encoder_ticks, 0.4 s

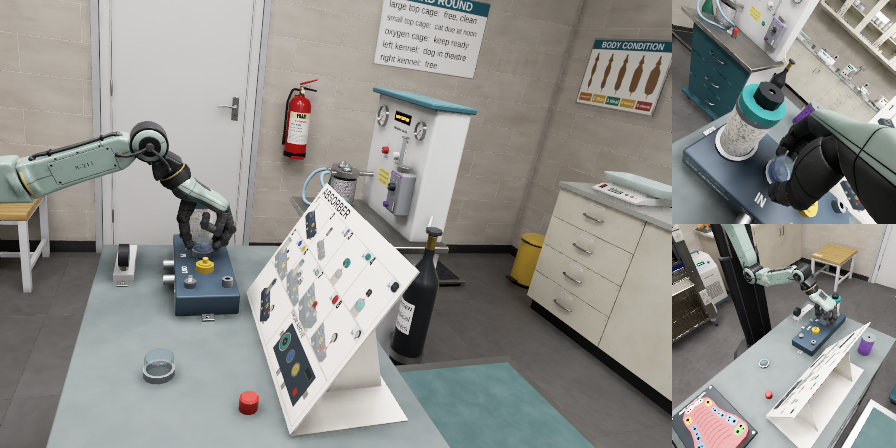R joints -38 12 101 3 -75 -6, 511 373 79, 1 -1 -100, 72 69 0, 39, tips 18 24 149, 31 82 149, 8 83 150, -13 51 67. Torso joints 791. Base. Camera 1038 -527 524, -23 92 -33, 95 29 15
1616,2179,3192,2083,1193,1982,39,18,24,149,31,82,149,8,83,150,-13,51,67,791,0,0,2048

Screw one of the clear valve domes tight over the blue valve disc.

1589,2223,3139,2071,1198,2010,42,19,24,148,31,84,150,8,85,149,-13,51,68,792,0,0,2048
